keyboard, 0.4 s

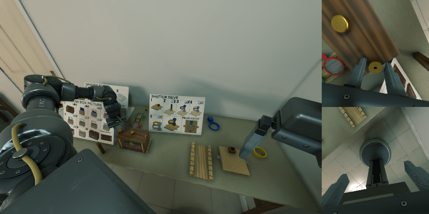R 210 211 83, 0 100 0, 81 0 -58, 110. L -275 633 506, 0 100 0, -86 0 -52, 36. Base. Head 36 40. Camera 778, 0 65 76, 100 0 0

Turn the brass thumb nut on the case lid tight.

L> f1 w1 q46
